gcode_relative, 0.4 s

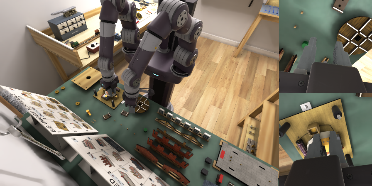R 383 -96 854, 1 1 -100, 99 -13 1, 17. L 415 91 892, -1 0 -100, -92 -39 1, 34. Base. Camera 731 349 1508, -52 -36 -77, -58 82 1

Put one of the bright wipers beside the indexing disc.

T1 G91 G1 X-24.0 Y1.5 Z-19.8 A-0.3 B-0.3 C6.0 S7.6
T2 G91 G1 X0.0 Y-0.1 Z0.0
